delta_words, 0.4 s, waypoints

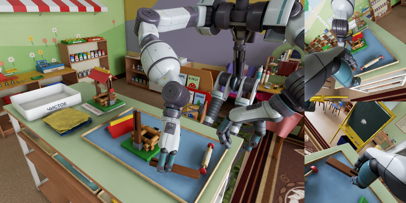R 58 498 502, -9 100 3, -28 1 -96, 22, tips 21 37 152, 29 79 154, 6 79 154. L 279 382 474, 0 100 0, 89 0 -45, 37, tips 22 -29 153, 30 -87 155, 6 -87 155. Camera 563, 0 44 90, 100 -1 0

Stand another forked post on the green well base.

R up 40 away 20 tipaway 4 ccw 13 tipleft 11 close 14t503526491i500482494m500490497 L right 0 close 1t500502500i500501500m500499500
